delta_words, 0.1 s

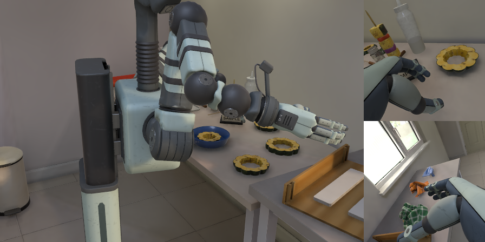R 304 308 782, 81 25 53, 52 13 -84, 81, tips 13 -10 103, 18 89 104, 3 90 105, -11 90 102. L 289 659 1694, 51 86 1, -11 8 -99, 44, tips 13 -11 104, 20 -66 105, 5 -68 105, -9 -34 56. Base. Camera 747, 0 37 93, 100 -1 0

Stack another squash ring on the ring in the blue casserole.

R right 0 tipaway 0 L right 46 down 5 away 24 cw 3 tipright 1 close 2t500498500i500501500m500501500r500500499 B500500500
